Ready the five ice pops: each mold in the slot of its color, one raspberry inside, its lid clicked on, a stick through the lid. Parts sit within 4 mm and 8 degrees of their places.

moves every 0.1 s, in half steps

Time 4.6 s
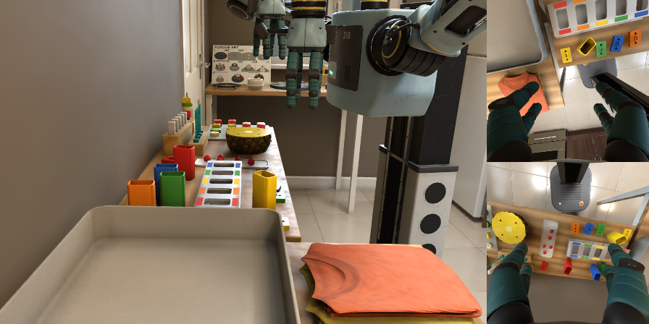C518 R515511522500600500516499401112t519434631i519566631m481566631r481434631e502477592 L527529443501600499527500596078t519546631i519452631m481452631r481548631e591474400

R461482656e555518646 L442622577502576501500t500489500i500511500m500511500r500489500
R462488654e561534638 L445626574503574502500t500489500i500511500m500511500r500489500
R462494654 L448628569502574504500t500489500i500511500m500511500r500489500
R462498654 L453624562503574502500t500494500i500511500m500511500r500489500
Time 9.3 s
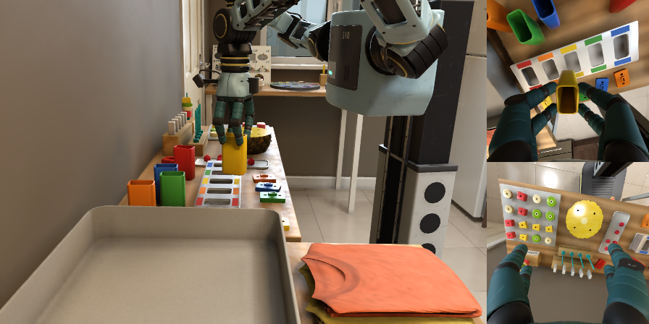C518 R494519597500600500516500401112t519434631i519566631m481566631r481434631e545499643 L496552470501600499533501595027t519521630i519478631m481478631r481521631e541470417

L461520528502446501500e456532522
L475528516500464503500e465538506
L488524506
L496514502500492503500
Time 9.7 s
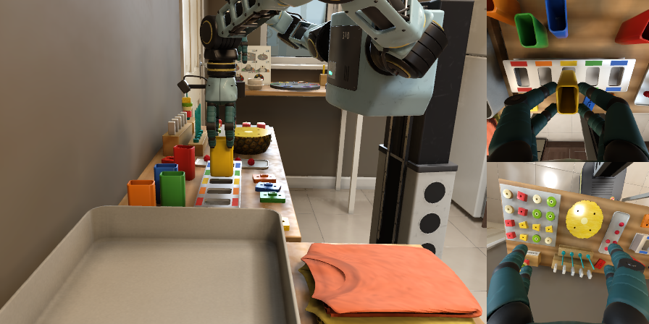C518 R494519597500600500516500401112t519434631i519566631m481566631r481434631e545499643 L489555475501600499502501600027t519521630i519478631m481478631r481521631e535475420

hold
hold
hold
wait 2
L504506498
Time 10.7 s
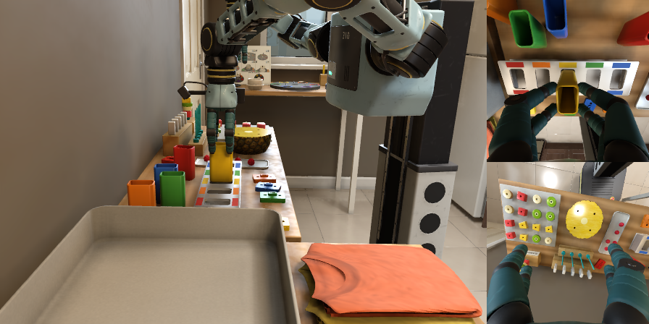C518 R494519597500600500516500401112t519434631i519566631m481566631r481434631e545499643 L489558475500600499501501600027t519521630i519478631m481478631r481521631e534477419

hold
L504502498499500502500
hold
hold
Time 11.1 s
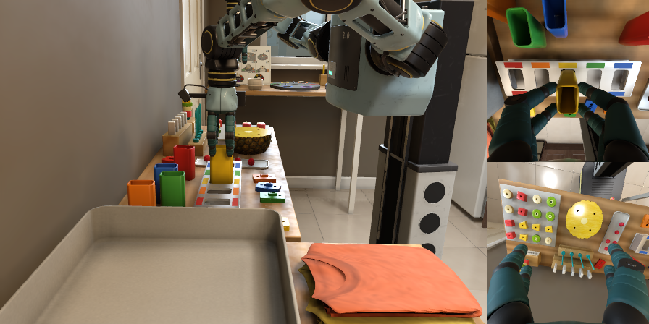C518 R494519597500600500516500401112t519434631i519566631m481566631r481434631e545499643 L489560475500600499501501600027t519521630i519478631m481478631r481521631e533478419

L501500498
L501510498
L501530498e490520500
L503544500e486530499
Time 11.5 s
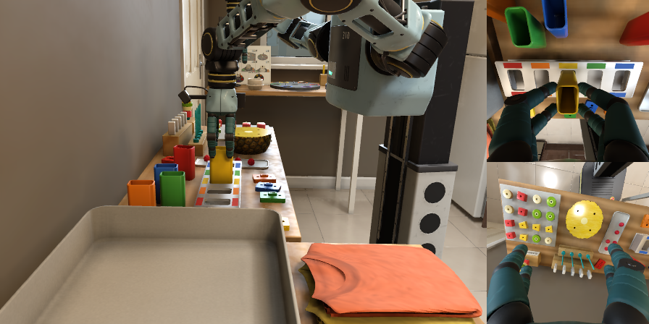C518 R494519597500600500516500401112t519434631i519566631m481566631r481434631e545499643 L489561475500600498501502600027t519521630i519478631m481478631r481521631e533479419

L503548500e485536496
L503538500
hold
hold
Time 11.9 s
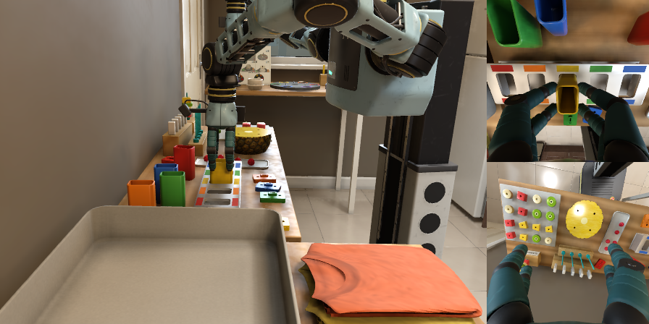C518 R494519597500600500516500401112t519434631i519566631m481566631r481434631e545499643 L489568476500600499501501600027t519521630i519478631m481478631r481521631e531483419

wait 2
Lt500495499i500508498m500508498r500492498
L502494497t500499500i500499500m500501500r500501500
L505474496500498500500t500502500i500498500m500498500r500502500
L510450490500492500500t500504500i500496500m500496500r500504500
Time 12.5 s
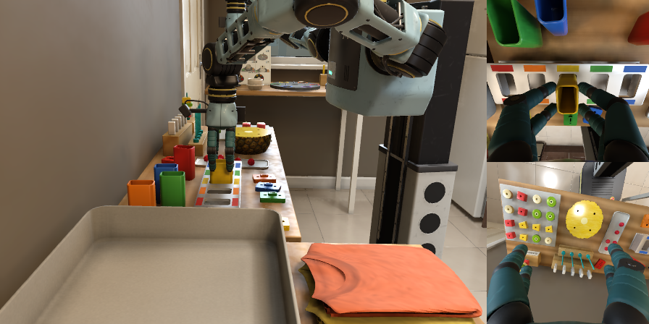C518 R494519597500600500516500401112t519434631i519566631m481566631r481434631e545499643 L489567475500600499501501600030t519522631i519476631m481477631r481523631e531483419

L530430470500474500500t500511500i500490500m500490500r500510500e542474467
L554422445500454500500t500515500i500487500m500486500r500513500e572472444
L577424420500438500500t500511500i500490500m500489500e601476426
L593432402501430498500m500494500e626478422
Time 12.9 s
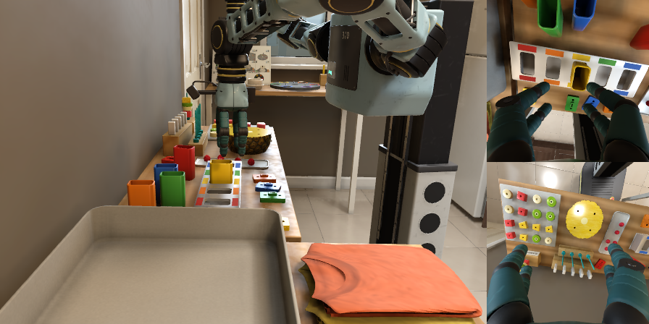C518 R494520597500600500516500401112t519434631i519566631m481566631r481434631e545499643 L496556468499600499481501598055t519536631i519465631m481465631r481534631e542478411

L600446397501428498500
L599462402501428498500
L582484424501438498500
L560500447501452498500
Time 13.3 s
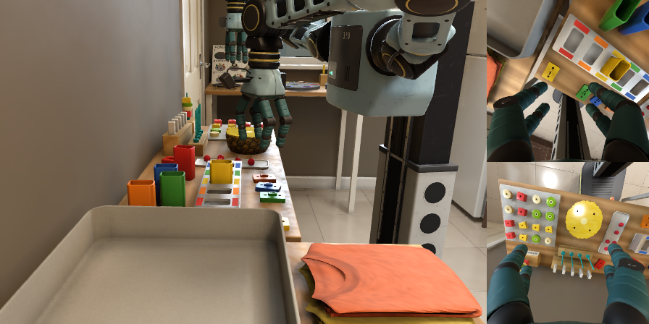C518 R494519597500600500516500401112t519434631i519566631m481566631r481434631e545499643 L511548453499600500444499583058t519537631i519463631m481463631r481536631e564481398

L533508470500470497500
hold
hold
hold
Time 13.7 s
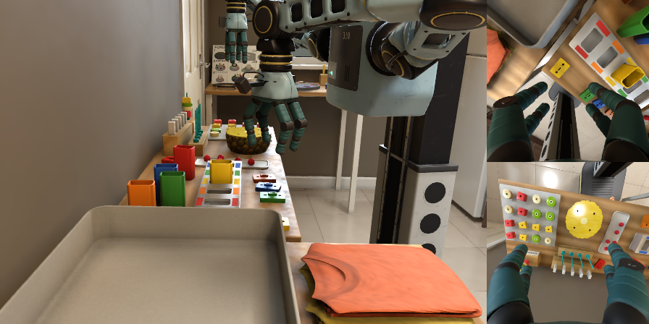C518 R494519597500600500516500401112t519434631i519566631m481566631r481434631e545499643 L515549449500600500434500575058t519537631i519463631m481463631r481536631e569484396

hold
hold
hold
L502498494499496502500
L501496486499490502500
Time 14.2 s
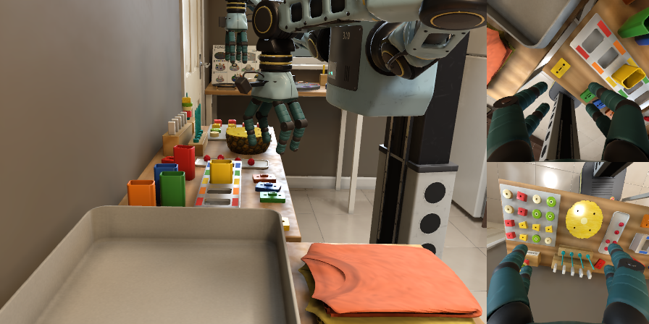C518 R494519597500600500516500401112t519434631i519566631m481566631r481434631e545499643 L515549448500600500433500574058t519537631i519463631m481463631r481536631e569484396

L502494474499482502500e519506494
L500494463499474502500e528504493
L503492452499466504500e536508495
L502492447499460504500e544514491
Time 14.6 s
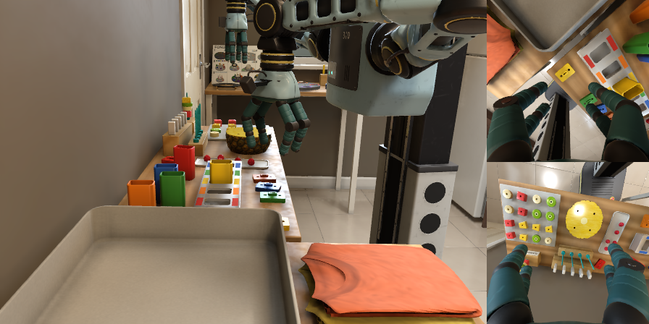C518 R494519597500600500516500401112t519434631i519566631m481566631r481434631e545499643 L515548442499600499423499564058t519537631i519463631m481463631r481536631e574486395

L505492444502454504500e550522490
L506496445505450504500e550530490
L506500449510448503500e547540490
L506504459513448502500e542550491
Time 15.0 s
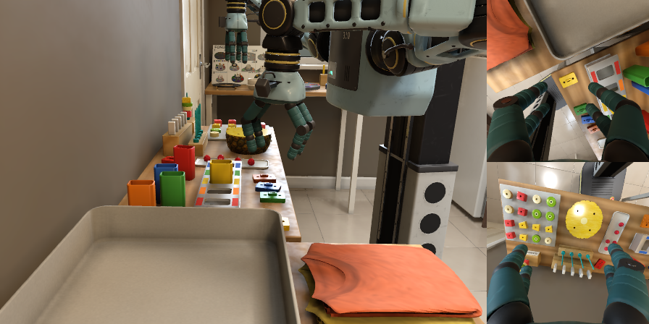C518 R494519597500600500516500401112t519434631i519566631m481566631r481434631e545499643 L515548433496600503408496539058t519537631i519463631m481463631r481536631e582491393

L502508471514450501500e529558492
L498512486516452499500e516566492
L493516502517458498500e504566495
L488516519518464496500e484574495
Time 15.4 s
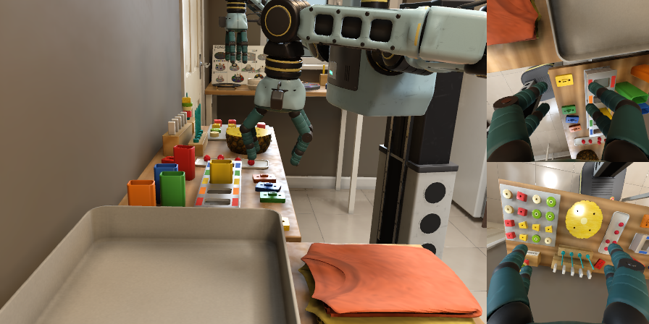C518 R494519597500600500516500401112t519434631i519566631m481566631r481434631e545499643 L515550431495599511401493513058t519537631i519463631m481463631r481536631e586502392

L482514531516470495500e466566499
L476510542512478494500e452558501
L472508551508484493500e436546505
L471504556503490492500e431530506
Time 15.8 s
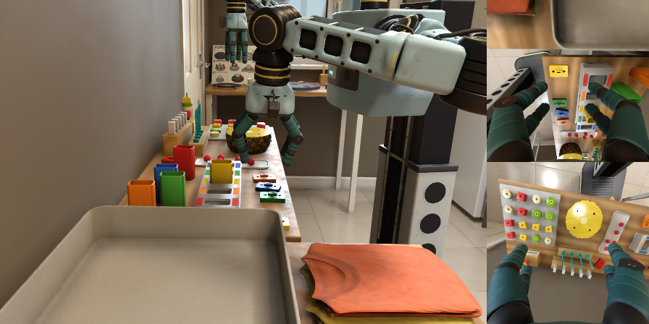C518 R494519597500600500516500401112t519434631i519566631m481566631r481434631e545499643 L511552437496598518400496500058t519537631i519463631m481463631r481536631e579512392

L472500554498492493500e426518509
L474494551492494494500e423506512
L476492545488496496500e428494513
L480490537484498498500e431482516
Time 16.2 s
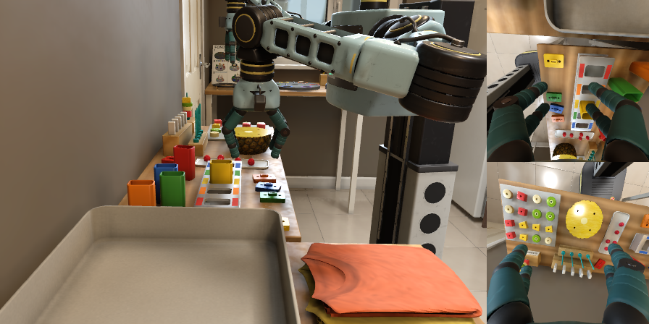C518 R494519597500600500516500401112t519434631i519566631m481566631r481434631e545499643 L506551446500599515400500496058t519537631i519463631m481463631r481536631e567514393

L482490527483498500500e442474514
L486490519483498500500e449474514
L488490513484498501500e462476511
L491492508486498499500e468476509
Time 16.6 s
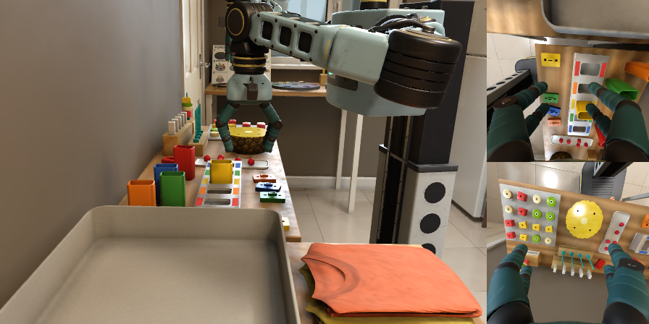C518 R494519597500600500516500401112t519434631i519566631m481566631r481434631e545499643 L503550449500600504400500495058t519537631i519463631m481463631r481536631e558510396

L496494505490498500500
L499496502
hold
L500498500499500502500
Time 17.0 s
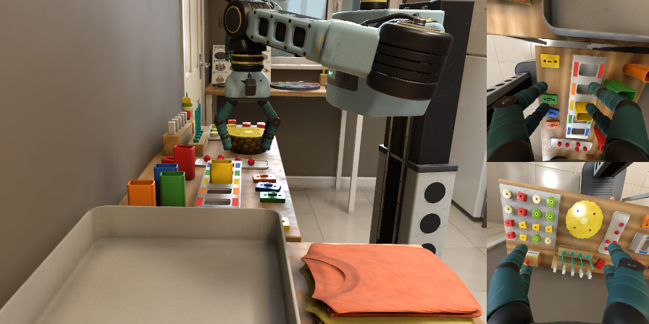C518 R494519597500600500516500401112t519434631i519566631m481566631r481434631e545499643 L502549450500600500400500494058t519537631i519463631m481463631r481536631e556508396

hold
hold
L503498500
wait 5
L488490509503500500500
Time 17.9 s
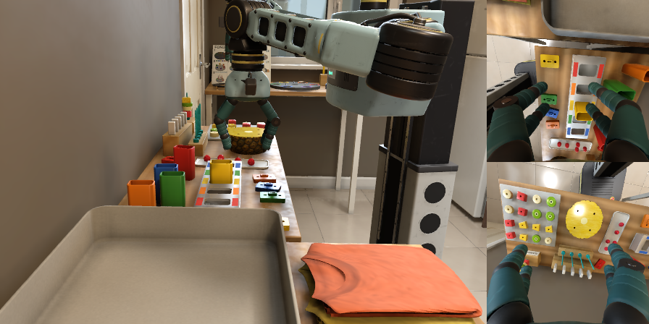C518 R494519597500600500516500401112t519434631i519566631m481566631r481434631e545499643 L502549450500600500400500494058t519537631i519463631m481463631r481536631e556508396

L469482522506500499500
L437484538508500499500
L410496553512500501500
L390510563512500501500
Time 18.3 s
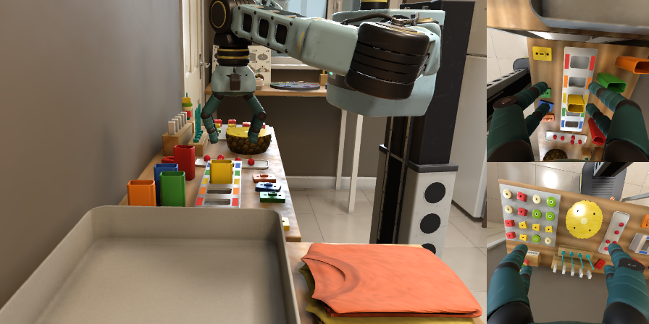C518 R494519597500600500516500401112t519434631i519566631m481566631r481434631e545499643 L494547455501600504400501494058t519537631i519463631m481463631r481537631e547508401

L383520570513500502500
L382530571512500504500
L386540569512500504500
L392550564512500504500
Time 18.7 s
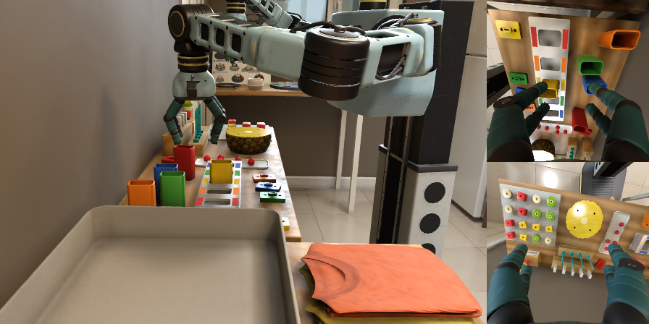C518 R494519597500600500516500401112t519434631i519566631m481566631r481434631e545499643 L474551466501599511400501495058t519537631i519463631m481463631r481537631e532510412

L402556557512500504500
L426558542510500503500
L452556527
L478540513
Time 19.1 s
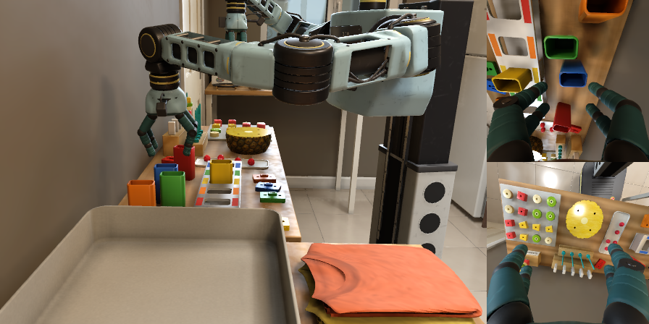C518 R494519597500600500516500401112t519434631i519566631m481566631r481434631e545499643 L461559474501599516400502495058t519537631i519463631m481463631r481537631e524514423

L492520504
hold
hold
L501500498
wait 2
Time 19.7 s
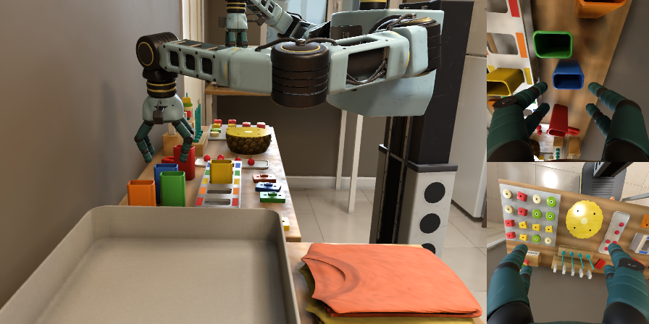C518 R494519597500600500516500401112t519434631i519566631m481566631r481434631e545499643 L459563475500599517400501495058t519537631i519463631m481463631r481537631e524515424

hold
L502512501502500501500
L503526502
L502532501
L502530501
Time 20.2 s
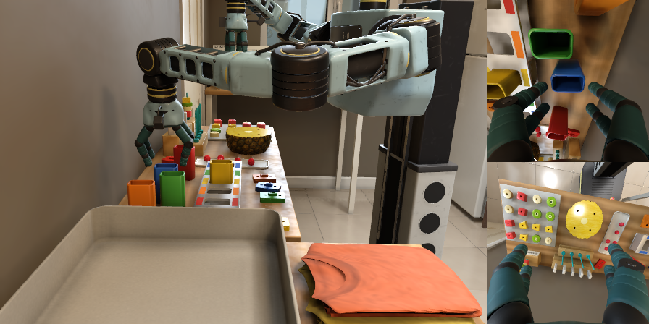C518 R494519597500600500516500401112t519434631i519566631m481566631r481434631e545499643 L459566476500598518400500495058t519537631i519463631m481463631r481537631e524516424

hold
L503510500
hold
hold
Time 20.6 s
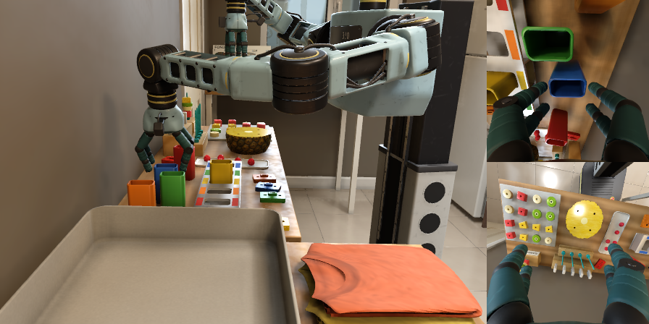C518 R494519597500600500516500401112t519434631i519566631m481566631r481434631e545499643 L459569476499598518400500495058t519537631i519463631m481463631r481537631e524517425

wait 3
Lt500495500i500505500m500505500r500495500
L503500500
Lt500495500i500505500m500505500r500495500
L503498500t500496500i500505500m500505500r500495500
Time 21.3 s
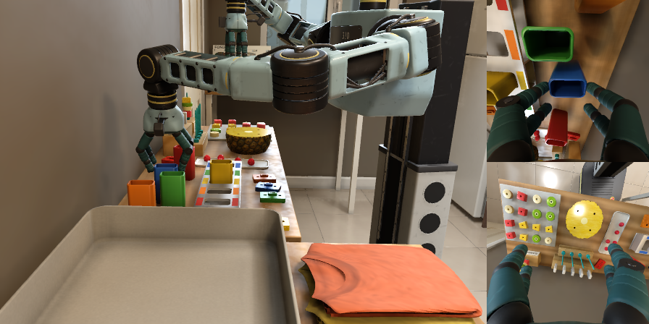C518 R494519597500600500516500401112t519434631i519566631m481566631r481434631e545499643 L459569476499598518400500495049t519532631i519467631m481467631r481532631e524518425

L503478500t500496500i500507499m500507499r500494499
L509456504t500491498i500514497m500513497r500487497
L526438525t500487497i500521495m500519495r500481495
L550430550500504500500i500520495m500515496r500485496
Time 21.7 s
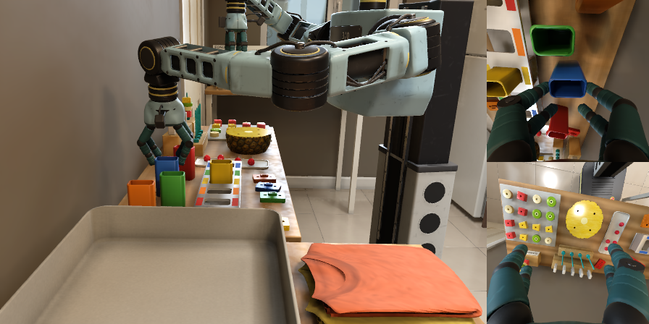C518 R494519597500600500516500401112t519434631i519566631m481566631r481434631e545499643 L460564477499598518400500495045t519530630i519469631m481480629r481520629e524516424

L572434577t500488498i500519496m500508498r500492498
L589444594500506500500t500491499i500514497m500498501r500502501
L598456606t500493499i500511498m500493502r500507502
L601468608500506500500t500495500i500509499m500491503r500509503
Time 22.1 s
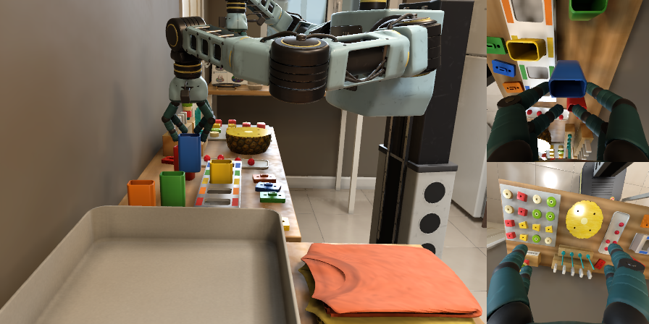C518 R494519597500600500516500401112t519434631i519566631m481566631r481434631e545499643 L472554491499598517400499497045t519530631i519469631m481484628r481516628e523513425

L598482603501506498500i500507499m500492502r500508502
L589494594501506498500t500496500i500506500m500493502r500507502
L567510570i500505499m500495501r500505501
L545522546t500497500m500496501r500504501
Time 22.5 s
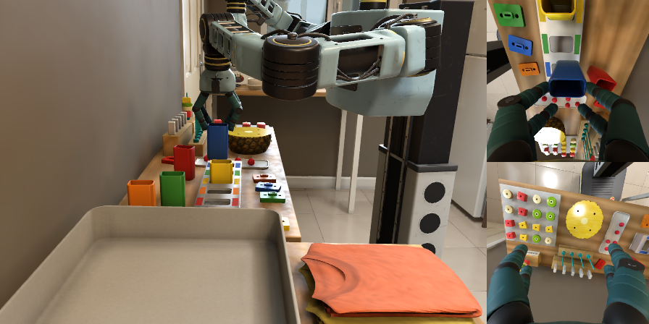C518 R494519597500600500516500401112t519434631i519566631m481566631r481434631e545499643 L487552507499599517400499500046t519530631i519468631m481476630r481524630e520513430

L524522521501502498500i500505499
Lm500498500r500502500
Lt500497499i500504500m500498500r500502500
hold
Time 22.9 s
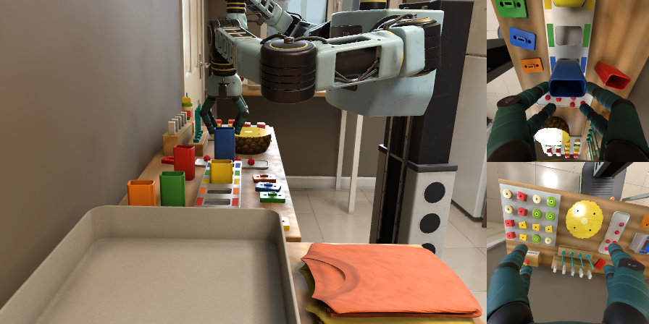C518 R494519597500600500516500401112t519434631i519566631m481566631r481434631e545499643 L489555510500598517400500501047t519531632i519468631m481474631r481527631e520514431

Li500505500m500501500r500499500
Lt500494499i500511498m500506499r500494499
Lt500492498i500514497m500508498r500492498
Lt500492499
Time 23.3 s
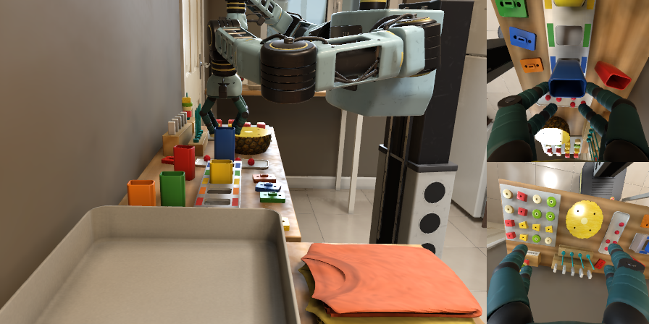C518 R494519597500600500516500401112t519434631i519566631m481566631r481434631e545499643 L489555510500598517400500501045t519530631i519469631m481477630r481523630e520514431

Lt500494499i500510499m500501500r500499500
Lt500496500i500508499m500497501r500503501
Li500506499m500496501r500504501
Lt500497500i500506499m500496501r500504501
